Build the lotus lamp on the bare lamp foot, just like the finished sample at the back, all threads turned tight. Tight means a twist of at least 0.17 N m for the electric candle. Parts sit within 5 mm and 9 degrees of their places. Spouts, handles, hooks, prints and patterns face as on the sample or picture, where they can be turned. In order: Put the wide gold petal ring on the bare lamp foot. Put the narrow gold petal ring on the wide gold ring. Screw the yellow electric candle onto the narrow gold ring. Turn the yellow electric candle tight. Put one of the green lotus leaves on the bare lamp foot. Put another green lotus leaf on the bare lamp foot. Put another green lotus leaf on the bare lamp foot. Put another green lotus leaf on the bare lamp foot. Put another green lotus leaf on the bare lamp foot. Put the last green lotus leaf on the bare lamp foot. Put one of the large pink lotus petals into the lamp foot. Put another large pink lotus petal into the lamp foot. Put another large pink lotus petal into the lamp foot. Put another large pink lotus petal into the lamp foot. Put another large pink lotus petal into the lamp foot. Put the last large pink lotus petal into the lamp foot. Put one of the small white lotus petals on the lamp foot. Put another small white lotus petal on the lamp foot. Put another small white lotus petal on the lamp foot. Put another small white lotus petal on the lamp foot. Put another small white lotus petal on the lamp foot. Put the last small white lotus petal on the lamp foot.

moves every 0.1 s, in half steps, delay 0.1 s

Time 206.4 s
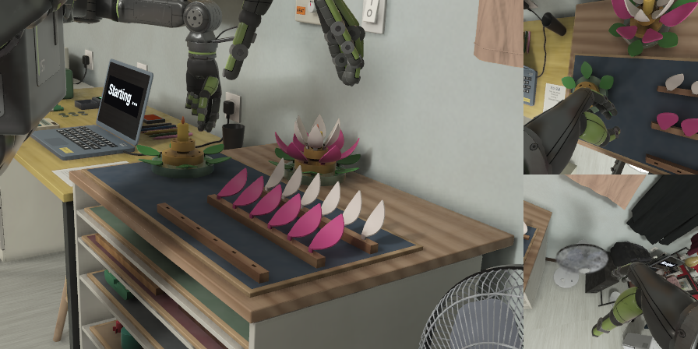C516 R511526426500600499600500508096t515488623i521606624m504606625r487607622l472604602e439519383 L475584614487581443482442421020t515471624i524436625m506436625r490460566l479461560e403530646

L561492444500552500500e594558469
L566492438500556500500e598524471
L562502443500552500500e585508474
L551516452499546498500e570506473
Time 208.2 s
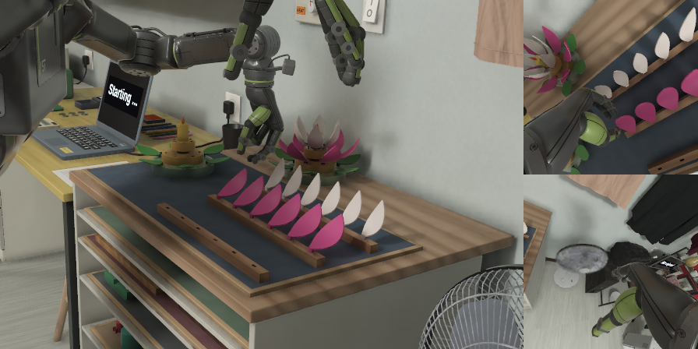C516 R512526426500600499600500508096t515488623i521606624m504606625r487607622l472604602e438519383 L499594592453582467433442453020t515471624i524436625m506436625r490460566l479461560e436550632

hold
L497508500
L497518500500500497500
L494530499
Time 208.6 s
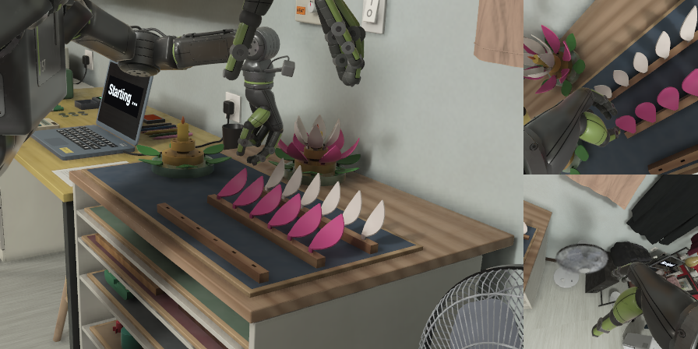C516 R512526426500600499600500508096t515488623i521606624m504606625r487607622l472604602e438519383 L499596592453582467433443453020t515471624i524436625m506436625r490460566l479461560e436551632

L492540496
L488540494499500498500
L487532492
L487524492
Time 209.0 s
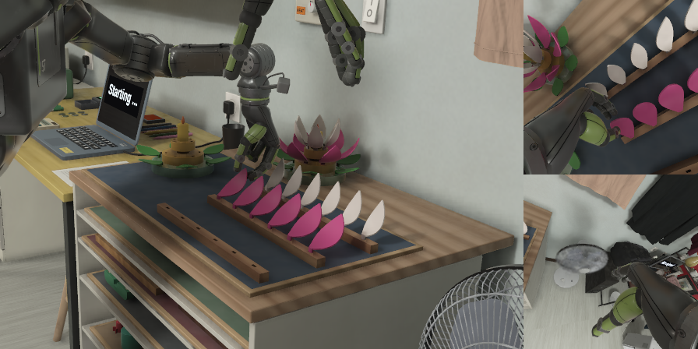C516 R512526426500600499600500508096t515488623i521606624m504606625r487607622l472604602e438519383 L497604591454582467432443453020t515471624i524436625m506436625r490460566l479461560e434553632

L487518492
L490514493
L492508496
hold
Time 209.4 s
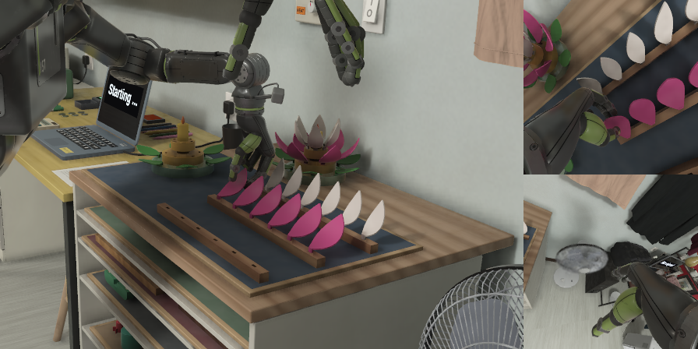C516 R512526426500600499600500508096t515488623i521606624m504606625r487607622l472604602e438519383 L495608589454582467432443453020t515471624i524436625m506436625r490460566l479461560e432555632

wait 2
Lt500495500i500504500m500505500
hold
Lt500495500i500505500m500505500
Lt500495500i500505500m500505500
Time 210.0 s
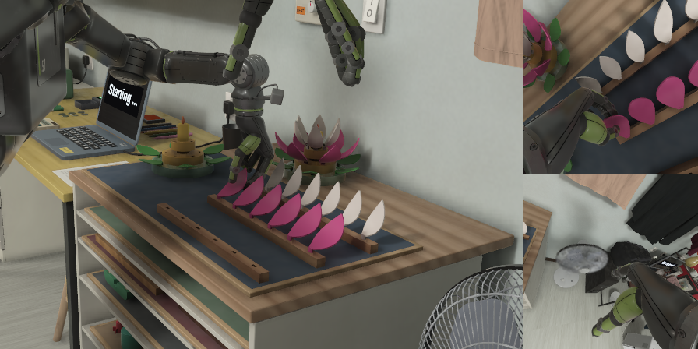C516 R512526426500600499600500508096t515488623i521606624m504606625r487607622l472604602e438519383 L495608589454582467432443453014t515468624i524439625m506439625r490460566l479461560e432555632

Lt500496500i500505500m500505500
L498500501498500501500t500495500i500505500m500505500
Lt500495500i500505500m500506500
Lt500495500i500505500
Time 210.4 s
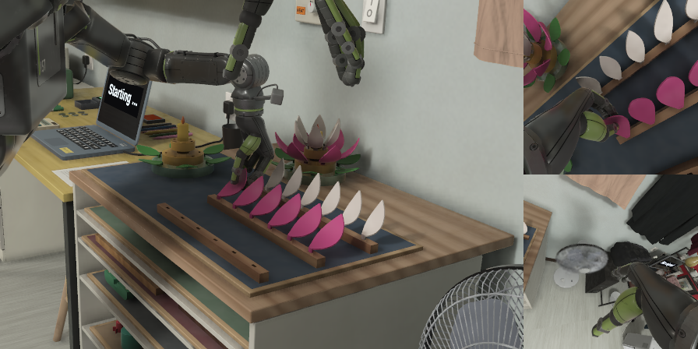C516 R512526426500600499600500508096t515488623i521606624m504606625r487607622l472604602e438519383 L495609590454582467432443453003t515462624i524444625m506445626r490460566l479461560e432555631

Lt500497499i499501499m500502499
Lt501490496i498503498m499504497r500500498l500499498
L497494500t502484493i498506497m499507495r500500497l500500497
L498486501t502483493i498507497l501500497
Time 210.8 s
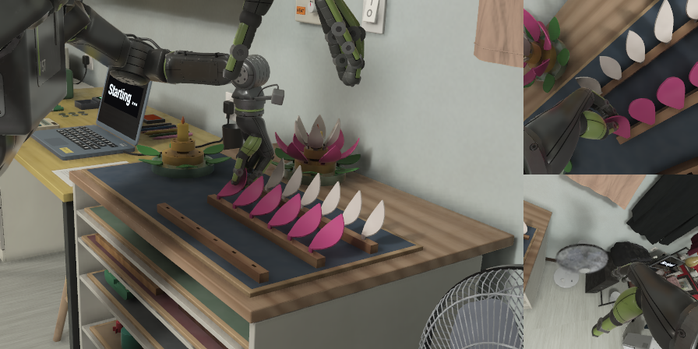C516 R512526426500600499600500508096t515488623i521606624m504606625r487607622l472604602e438519383 L495609590454582466432443454000t515460625i523447625m506447626r490460566l479461559e432555631

L497470502503502498500i498508497m500508496r500500497l501499497
L495454504505506496500r500500497l501499498
L490440507502516496500t501485494i499508497m499508496r500500497l500500498
L484436512500526497500r500500497l500500498
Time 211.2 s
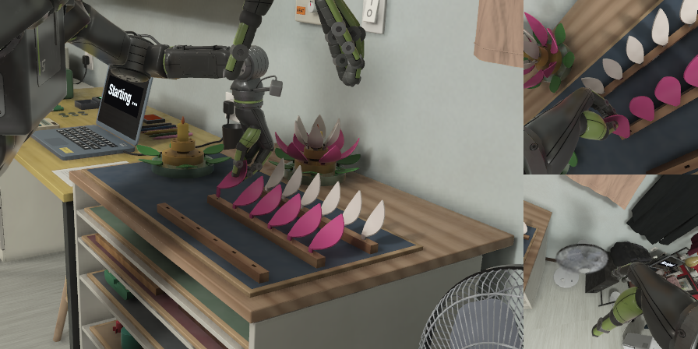C516 R512526426500600499600500508096t515488623i521606624m504606625r487607622l472604602e438519383 L494601590454583470430445455000t515459624i523447625m507447625r490460562l479460555e432552633

L478452517500534497500
L473472520502544499500r500499497l500499498
L467488522502556499500
L462496526499564498500
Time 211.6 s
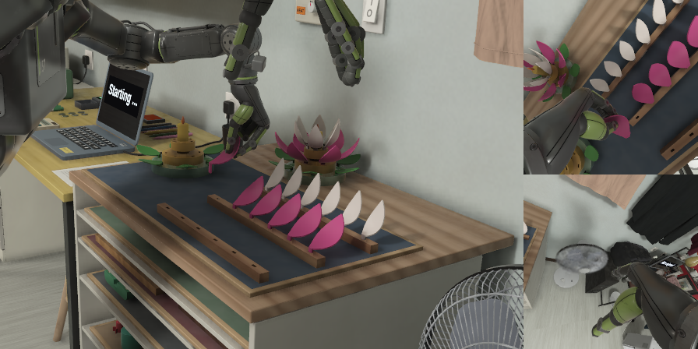C516 R511526426500600500600500508096t515488623i521606624m504606625r487607622l472604602e438519383 L490593594450585482420447473000t515459624i524447625m506447625r490460559l479460553e429547636

L456498531498570497500r500499498l500499499
L452498533499576496500
L450498533499578496500
L450498533498578497500r500498499l500500499
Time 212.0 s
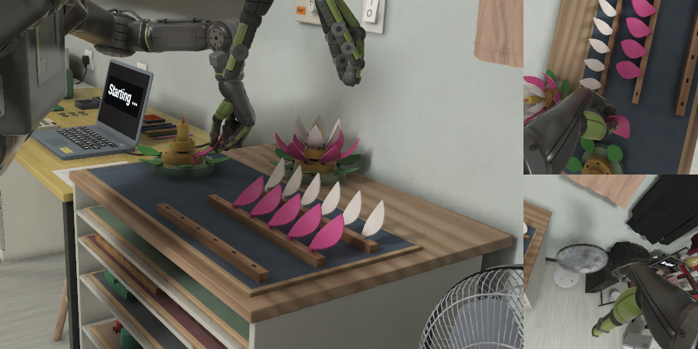C516 R512526426500600500600500508096t515488623i521606624m504606625r487607622l472604602e438519383 L481592601450586510416449518000t515459624i524447625m506447625r490459557l478458551e420541641

L449498536498578497500
L448496537496578498500
L446496535496578498500
L448498534496578498500
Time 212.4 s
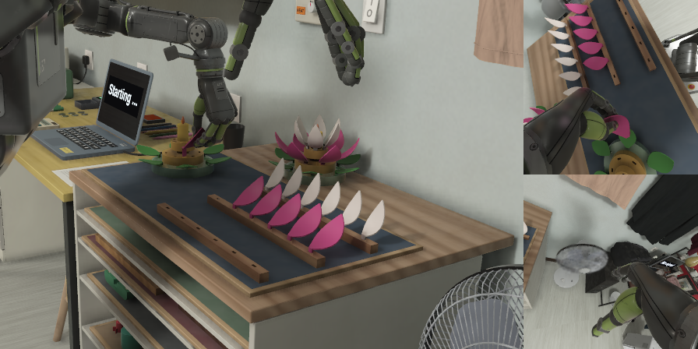C516 R512526426500600499600500508096t515488623i521606624m504606625r487607622l472604602e439519383 L470592610466587535439451563000t515459624i524447625m506447625r490457556l478458551e408530645

L448498537496578498500
L449496536494574499500
L455496534496566501500
L460498530497560500500
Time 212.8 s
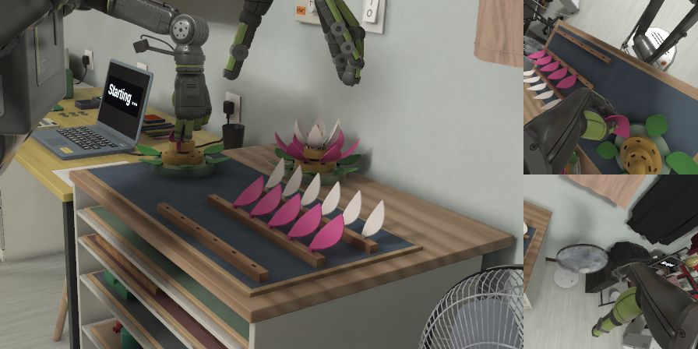C516 R511526426500600499600500508096t515488623i521606624m504606625r487607622l472604602e439519383 L460592619491589545483454587000t515459624i524447625m506447625r490457556l478458551e398516646

L466498525497550500500
L474498519497540500500e481476494
L481502514498530501500e488490497
L486504511498520501500e492494499
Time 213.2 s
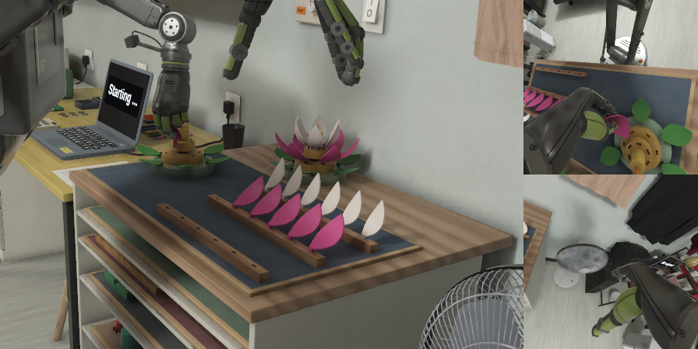C516 R511526426500600499600500508096t515488623i521606624m504606625r487607622l472604602e439519383 L453592625511590543520456587000t515459624i524447625m506447625r490457556l478458551e392507645

L492504506498510501500
L497504502
hold
hold
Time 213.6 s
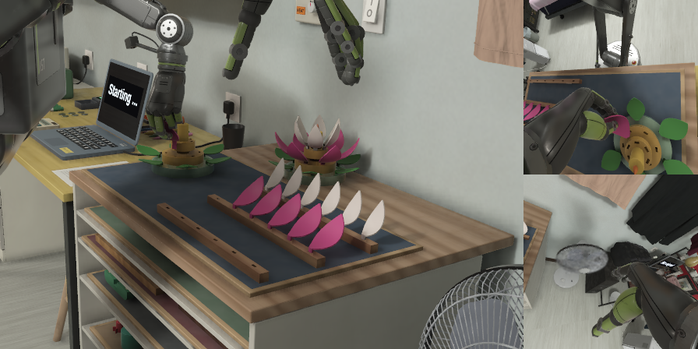C516 R511526426500600499600500508096t515488623i521606624m504606625r487607622l472604602e438519383 L452593626513590541526457586000t515459624i524447625m506447625r490457556l478458551e392506644

hold
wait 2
L500500497
hold
hold
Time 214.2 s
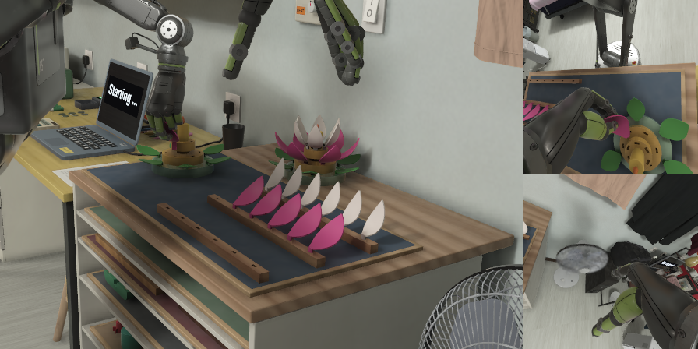C516 R511526426500600499600500508096t515488623i521606624m504606625r487607622l472604602e438519383 L452593625513590542526457586000t515459624i524447625m506447625r490457556l478458551e392507645

hold
L502502499498502501500
L504506499498502504500
L504506499496500505500
L502504499
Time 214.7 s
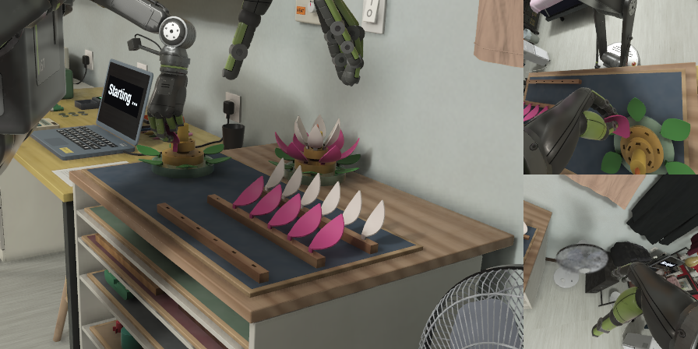C516 R511526426500600499600500508096t515488623i521606624m504606625r487607622l472604602e438519383 L453594625511591540528458586000t515459624i524447625m506447625r490457556l478458551e393508645

L500502500498500501500t500485494
hold
hold
L499498498
hold
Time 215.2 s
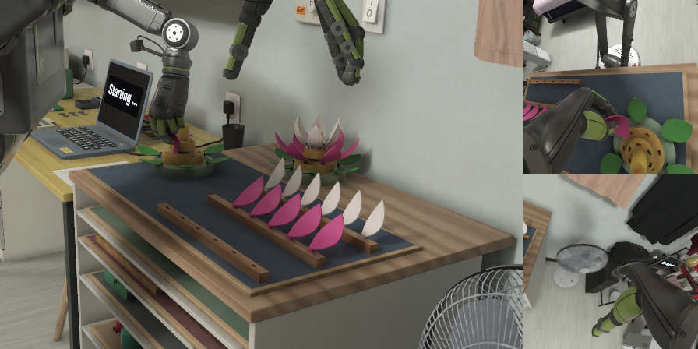C516 R511526426500600499600500508096t515488623i521606624m504606625r487607622l472604602e438519383 L453595625510591539528460587000t515459624i524447625m506447625r490457556l478458551e394510645

hold
L498500501
L498502504500498500500
L498504504
L497504502
L498506501
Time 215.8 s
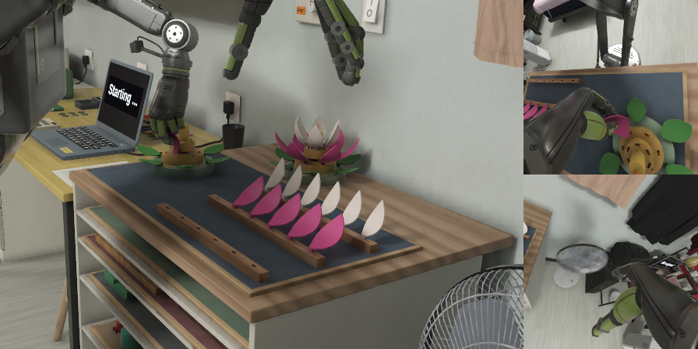C516 R511526426500600499600500508096t515488623i521606624m504606625r487607622l472604602e438519383 L453596626510591539527459587000t515459624i524447625m506447625r490457556l478458551e394510645

L501506502
L503506500497500500500
L500506500496500501500
L500506500491500502500
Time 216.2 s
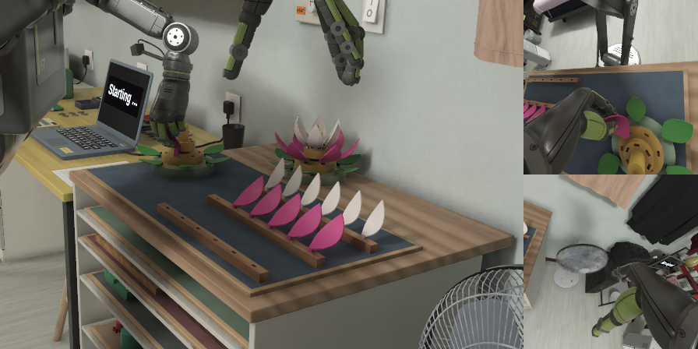C516 R511526426500600499600500508096t515488623i521606624m504606625r487607622l472604602e438519383 L453597626510592539527460588000t515459624i524447625m506447625r490457556l478458551e394511645

L498504501490500503500
L498502501491500502500
hold
hold
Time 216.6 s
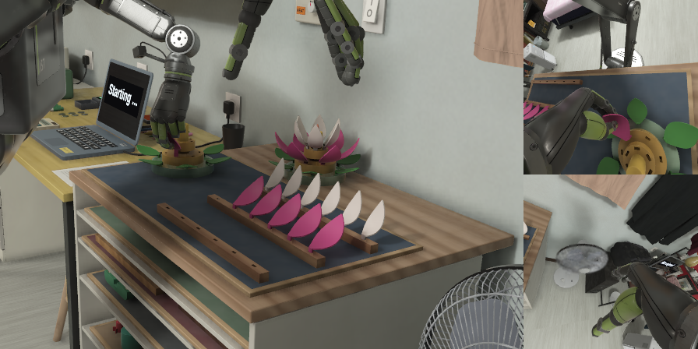C516 R511526426500600499600500508096t515488623i521606624m504606625r487607622l472604602e438519383 L453599626508594533528466590000t515459624i524447625m506447625r490457556l478458551e395512646

hold
hold
L499502506481498504500t502476489i497512495m499514493r499500501l501500501
L498504511464494505500t504465480i495518491m498519488
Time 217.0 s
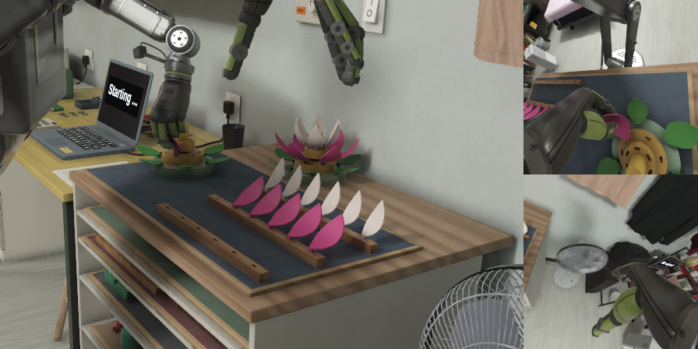C516 R511526426500600500600500508096t515488623i521606624m504606625r487607622l472604602e438519383 L453599626507596527528472592000t515458624i524447625m506447625r490457556l478458551e395512646

L501504512466494505500t505465479i495519490m498520487
L500504507478496504500t505465480
L501508504484498505500t505466481m498521487r500500499
L500510503488496504500m497522486l500500499
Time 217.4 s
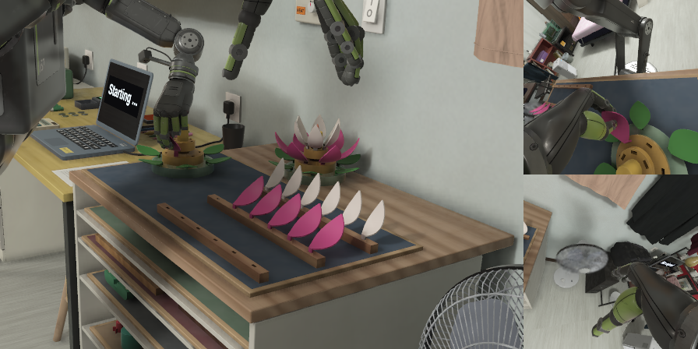C516 R511526426500600500600500508096t515488623i521606624m504606625r487607622l472604602e438519383 L453599627503599510525490596000t515457623i524447625m507446626r489457557l478458551e396514646

L498512501492496503500
L496514501497496502500
L494516499
L496518498
